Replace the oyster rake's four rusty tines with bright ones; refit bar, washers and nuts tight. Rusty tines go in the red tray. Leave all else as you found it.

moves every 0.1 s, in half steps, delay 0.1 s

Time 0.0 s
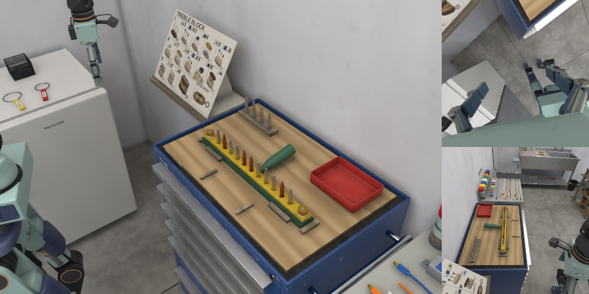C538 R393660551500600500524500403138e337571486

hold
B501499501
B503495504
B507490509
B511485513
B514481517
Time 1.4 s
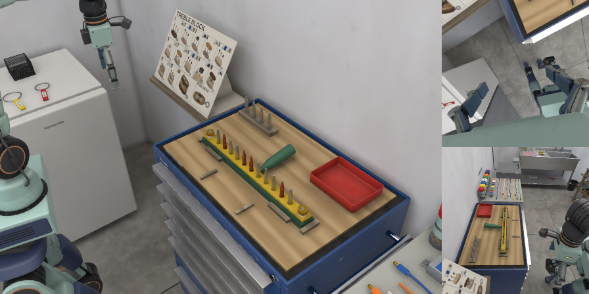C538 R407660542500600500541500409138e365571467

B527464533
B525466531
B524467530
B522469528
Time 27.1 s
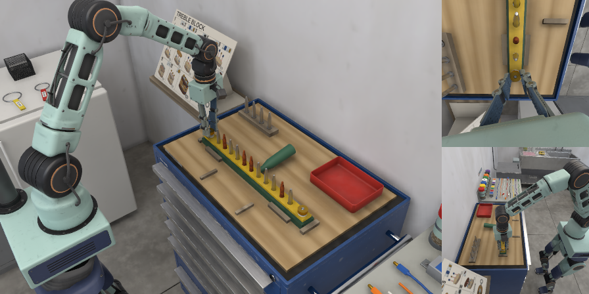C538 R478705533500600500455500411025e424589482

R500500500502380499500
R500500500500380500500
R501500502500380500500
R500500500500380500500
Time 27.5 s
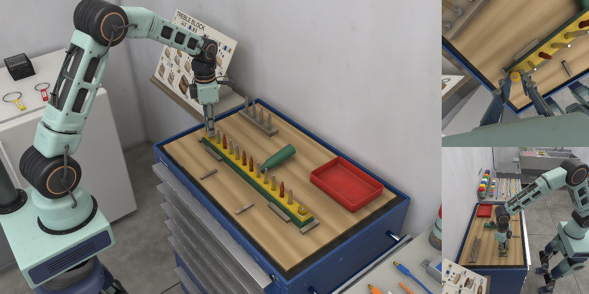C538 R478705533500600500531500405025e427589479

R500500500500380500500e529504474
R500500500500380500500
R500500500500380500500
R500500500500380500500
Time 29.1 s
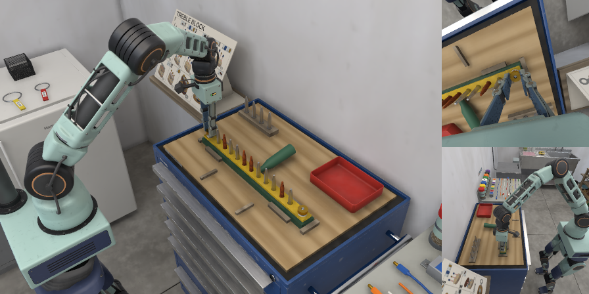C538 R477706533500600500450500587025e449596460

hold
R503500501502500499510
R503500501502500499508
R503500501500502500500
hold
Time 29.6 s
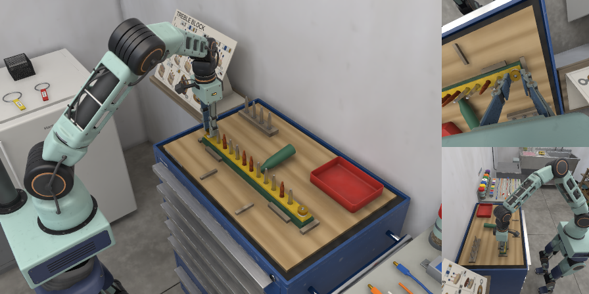C538 R478706533500600500450500587033e449596460

R497500499500528500500
R497500499500574500500
R498500501500606500500
R501500502500618500500
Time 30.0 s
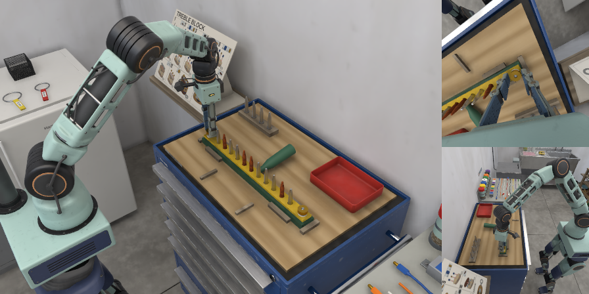C538 R478706533500600500485500599033e445594463

R500500500500620500500
R500500500500620500500
R500500500501620502500
R500500500501620502500
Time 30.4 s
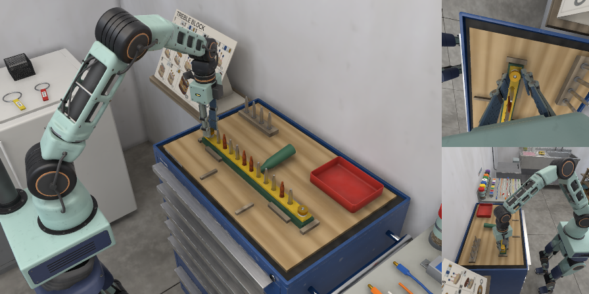C538 R478706533500600500567500574033e440591468

R500500500500620500500
R498500501500618500500
R498500501500620500500e481494516
R499500498500620500500
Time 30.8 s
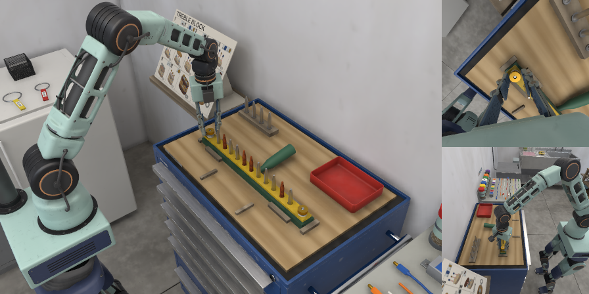C538 R478705534500600500600500493033e434589472

R502500499500620500500
R500500500501620502500
R500500500501620502500
R500500500500620500500
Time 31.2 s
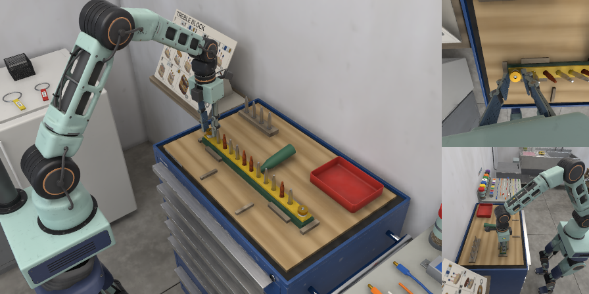C538 R478705533500600500556500417033e430589476

R500500500498618501500
R500500500498620501500
R500500500500620500500
R500500500500620500500
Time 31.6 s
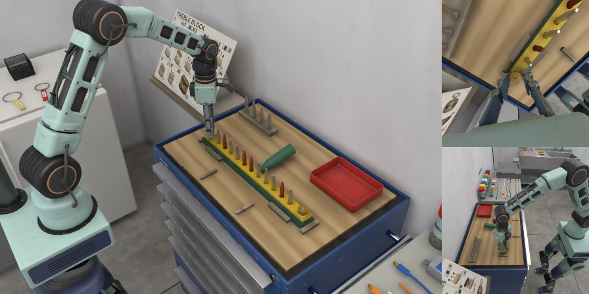C538 R478705533500600500471500404033e425589481

R500500500500592500467
R501500502500544500500
R500500500500512500500
hold
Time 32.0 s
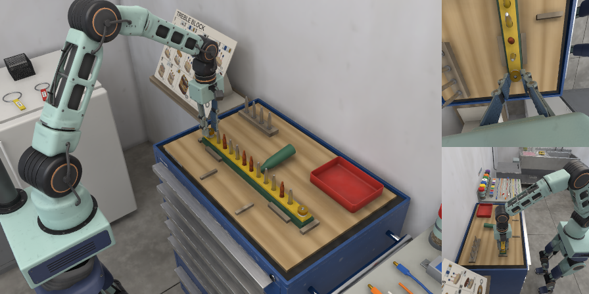C538 R478705533500600500426500432027e423589483

hold
hold
R501500502500472500500
R501498502500424500500
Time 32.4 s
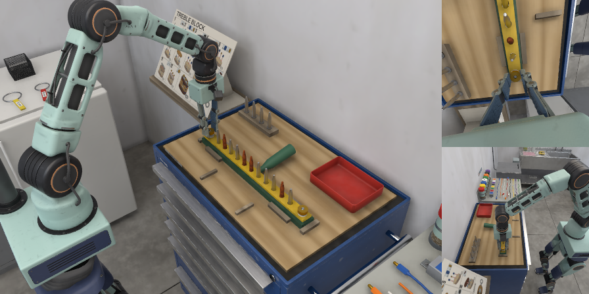C538 R478705533500600500426500433026e423589483

R500498500502392499500
R500498500502382499500
R501498502500380500500
R501496502502380499500
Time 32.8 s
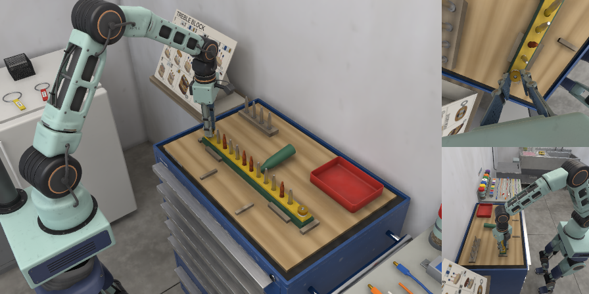C538 R478705533500600500487500401026e426588480

R500496500502382499500
R500496500502380499500
R500496500500380500500
R500496500500380500500
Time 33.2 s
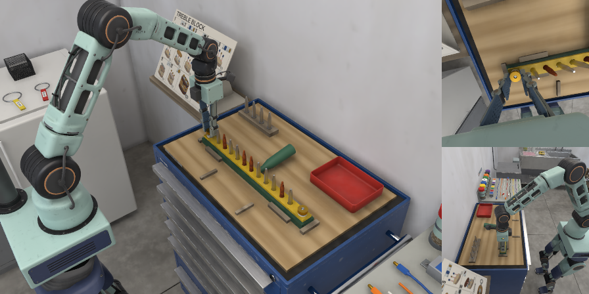C538 R478705533500600500577500436026e432589475

R500494500500380500500
R500494500502380499500
R500494500502380499500
R500494500500380500500e527508473
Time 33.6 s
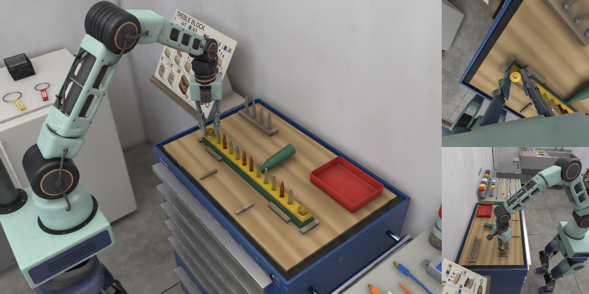C538 R478705533500600500600500509026e436590471

R500492500499380498500
R500492500502382499500
R500498500500380500500
R502502499500380500500
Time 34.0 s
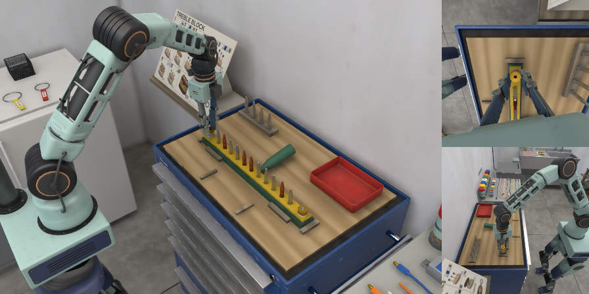C538 R478704534500600500555500583026e441591466

R500500500500380500500
R500500500499380498500
R500500500499408498500
R500500500500456500500
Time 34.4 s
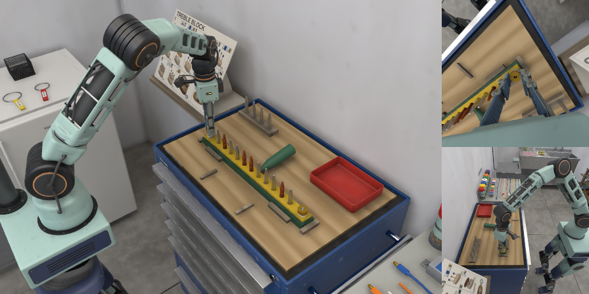C538 R478704534500600500469500595026e447594461

hold
hold
R500490500500508500500
R496478500500520500500
